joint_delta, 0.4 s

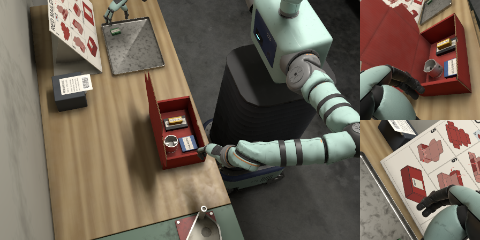R joints 98 83 -100 93 104 -41 28, 592 -348 110, 0 0 -100, 96 26 0, 62, tips 13 1 105, 18 77 105, 3 76 106. L joints 43 112 -42 110 150 -56 -34, 429 383 153, 0 0 -100, -61 79 0, 48, tips 13 -9 105, 18 -70 105, 3 -70 105. Torso joints 213. Base. Camera 731 837 1216, -19 -50 -85, -96 27 6

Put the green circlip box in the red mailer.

R453477481432499565453501t500499500i500500500m500500500 L500503500501503500498500t500500500i500500500m500500500 B500500500
